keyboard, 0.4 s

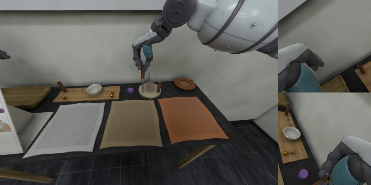R 16 214 433, 0 100 1, -71 -1 70, 10, tips 21 40 153, 30 68 154, 5 71 155. L -597 151 346, 0 100 0, 9 0 -100, 119, tips 21 13 152, 30 -130 154, 6 -130 154. Base. Head -5 42. Camera 411, 0 67 74, 100 0 0

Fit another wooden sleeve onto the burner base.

R> d2 f11 x10 thumb 1 2 1
